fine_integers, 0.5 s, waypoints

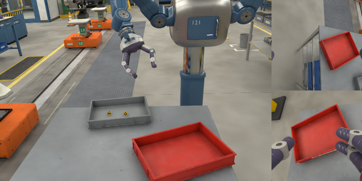R 657 -295 308, 67 37 -64, 16 -92 -36, 61, tips 0 -42 146, 12 36 147, -12 36 147. L 643 235 422, 66 -33 -67, -6 -92 39, 126, tips 0 75 145, 12 -74 147, -12 -74 147. Camera 1503 -243 621, -90 -9 -42, -7 100 -6
65700,-29539,30849,-25280,-154,-10345,6149,0,-4220,14588,1151,3640,14687,-1151,3640,14687,64347,23459,42237,25598,1146,9909,12610,0,7512,14545,1152,-7409,14653,-1151,-7409,14653

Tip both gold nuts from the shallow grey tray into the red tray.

65739,-29612,30780,-25284,-71,-10406,4526,0,-3349,14498,1151,3094,14636,-1151,3094,14636,64412,23457,42272,25594,1148,9905,12610,0,7512,14545,1151,-7409,14653,-1152,-7409,14653
